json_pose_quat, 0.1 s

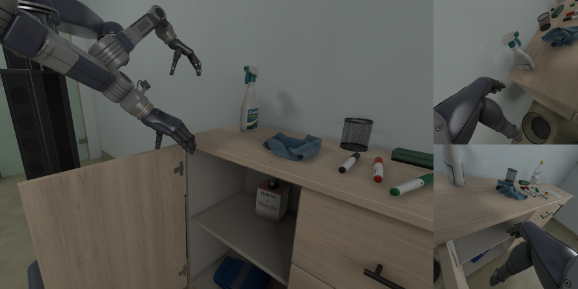R 419 -137 380, 8 33 -94, 99 -9 5, 96, tips 15 -12 123, 21 105 124, 4 106 126, -13 107 122, -28 104 102. L 389 201 606, 0 0 -100, -94 -34 0, 96, tips 15 12 123, 21 -106 124, 4 -106 125, -13 -107 122, -28 -104 102. Camera 594 -803 590, -6 96 -29, 100 7 2
{"right": {"position": [0.419, -0.137, 0.380], "rotation": [0.097, -0.723, -0.669, -0.145], "gripper": 0.096, "thumb": [0.015, -0.012, 0.123], "index": [0.021, 0.105, 0.124], "middle": [0.004, 0.106, 0.126], "ring": [-0.013, 0.107, 0.122], "little": [-0.028, 0.104, 0.102]}, "left": {"position": [0.389, 0.201, 0.606], "rotation": [0.000, 0.819, -0.574, 0.000], "gripper": 0.096, "thumb": [0.015, 0.012, 0.123], "index": [0.021, -0.106, 0.124], "middle": [0.004, -0.106, 0.125], "ring": [-0.013, -0.107, 0.122], "little": [-0.028, -0.104, 0.102]}}

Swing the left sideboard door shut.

{"right": {"position": [0.373, -0.109, 0.381], "rotation": [0.096, -0.705, -0.692, -0.121], "ring": [-0.013, 0.106, 0.122]}, "left": {"position": [0.390, 0.201, 0.606]}}
